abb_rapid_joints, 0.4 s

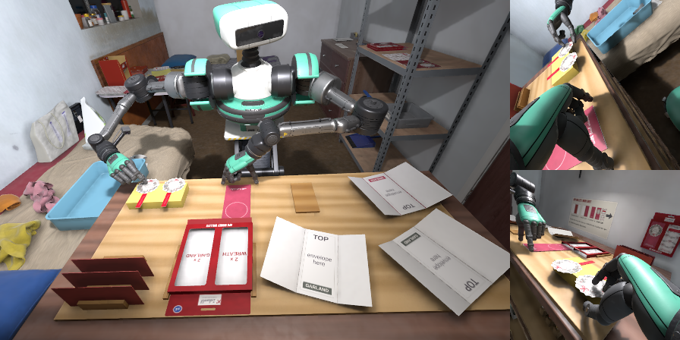R joints 110 115 -116 106 161 -55 -73, 387 -387 46, 17 62 -76, 76 41 50, 19, tips 15 23 124, 15 71 126, 6 43 74, -10 41 66, -21 39 60. L joints 91 36 -86 116 89 -55 -13, 391 -58 27, 0 -1 -100, 1 100 -1, 71, tips 11 13 122, 15 -103 124, 6 -44 75, -10 -40 66, -21 -39 60. Torso joints 173. Base. Camera 1009 19 542, -80 -2 -60, 1 100 -5
T_ROB_R: MoveAbsJ [110.4,114.7,-116.0,106.3,161.1,-54.8,-73.3], vmax, fine, tool0;
T_ROB_R: g_MoveTo 19.0;
T_ROB_R: Set_thumb [14.6,23.4,123.8];
T_ROB_R: Set_index [15.4,71.3,125.9];
T_ROB_R: Set_middle [6.0,43.5,74.3];
T_ROB_R: Set_ring [-9.7,40.7,66.5];
T_ROB_R: Set_little [-21.0,38.7,59.8];
T_ROB_L: MoveAbsJ [91.3,35.7,-86.0,116.1,88.7,-54.6,-12.7], vmax, fine, tool0;
T_ROB_L: g_MoveTo 71.3;
T_ROB_L: Set_thumb [11.0,12.8,121.8];
T_ROB_L: Set_index [14.8,-103.4,124.4];
T_ROB_L: Set_middle [6.1,-43.5,74.5];
T_ROB_L: Set_ring [-9.5,-40.4,66.3];
T_ROB_L: Set_little [-21.5,-39.2,59.9];
Set_torso [172.7];
Set_base [0.0,0.0,0.0];

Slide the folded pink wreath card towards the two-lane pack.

T_ROB_R: g_MoveTo 19.2;
T_ROB_R: Set_thumb [14.4,23.5,123.8];
T_ROB_R: Set_index [15.6,71.9,126.1];
T_ROB_R: Set_middle [5.7,43.7,74.0];
T_ROB_R: Set_little [-20.7,38.7,59.8];
T_ROB_L: MoveAbsJ [91.6,33.8,-84.3,110.3,91.8,-56.2,-17.2], vmax, fine, tool0;
T_ROB_L: g_MoveTo 71.6;
T_ROB_L: Set_thumb [15.0,12.0,123.2];
T_ROB_L: Set_index [14.8,-105.8,123.5];
T_ROB_L: Set_middle [6.2,-43.4,73.8];
T_ROB_L: Set_ring [-9.5,-40.3,66.2];
T_ROB_L: Set_little [-21.0,-39.1,59.3];
Set_base [-0.1,-0.1,0.0];
